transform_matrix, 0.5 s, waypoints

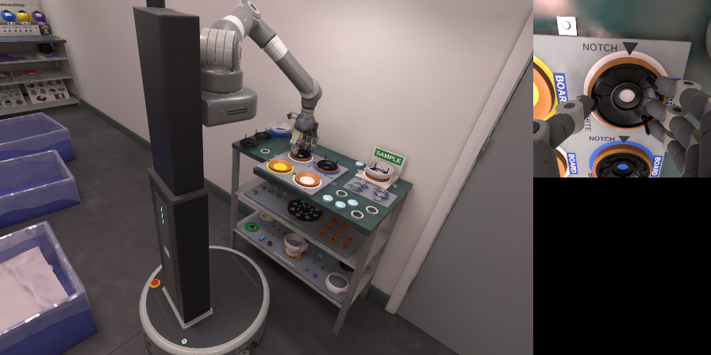R 546 63 56, 0 0 -100, 98 19 0, 64, tips 0 -47 176, 30 46 178, 0 40 178, -30 46 178. Base. Camera -406 -824 674, 55 65 -53, 79 -60 9
matrix: -0.191 0.982 -0.004 0.546 0.982 0.191 0.001 0.063 0.002 -0.003 -1.000 0.056; gripper: 0.064; thumb: 0.000 -0.047 0.176; index: 0.030 0.046 0.178; middle: 0.000 0.040 0.178; ring: -0.030 0.046 0.178
base: 0.000 0.000 0.000

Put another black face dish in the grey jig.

matrix: -0.199 0.980 -0.004 0.546 0.980 0.199 0.001 0.064 0.002 -0.003 -1.000 0.070; gripper: 0.074; thumb: 0.000 -0.052 0.176; index: 0.030 0.052 0.178; middle: 0.000 0.046 0.178; ring: -0.030 0.052 0.178
